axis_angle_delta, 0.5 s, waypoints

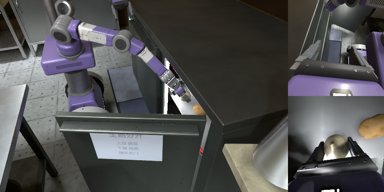R 645 -440 477, 59 0 -81, 0 -100 0, 72. L 387 10 854, 3 -77 -63, -100 3 -8, 94. Camera 170 -1304 1321, 18 73 -65, 96 -27 -4

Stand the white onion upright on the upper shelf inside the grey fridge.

right position: 0.3 0.0 -1.5; rotation: -0.21 -0.58 -0.79 0.3; gripper: 9.4
left position: 0.0 0.0 0.0
